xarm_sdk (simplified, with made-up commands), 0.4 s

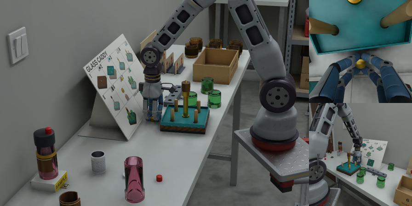R 705 -223 836, 0 0 -100, 58 81 0, 1, tips 18 -8 147, 18 10 147, -18 8 147, -18 -8 147. Base. Camera 1241 1463 1672, -28 -87 -40, -95 31 -2
arm.set_servo_cartesian([704.8, -223.3, 835.7, -179.9, 0.1, 144.4])
arm.set_gripper_position(8)
arm.move_thumb(18.4, -7.7, 146.9)
arm.move_index(18.4, 9.5, 146.6)
arm.move_middle(-18.4, 8.0, 147.5)
arm.move_ring(-18.4, -7.8, 147.4)
base.move(0.0, 0.0, 0.0)

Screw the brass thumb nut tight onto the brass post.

arm.set_servo_cartesian([704.7, -223.3, 834.7, -179.9, 0.0, 144.4])
arm.set_gripper_position(0)
arm.move_thumb(18.4, 4.0, 141.8)
arm.move_index(18.4, -3.1, 140.7)
arm.move_middle(-18.4, -7.9, 139.6)
arm.move_ring(-18.4, 8.9, 139.8)
base.move(0.1, 0.0, 0.0)
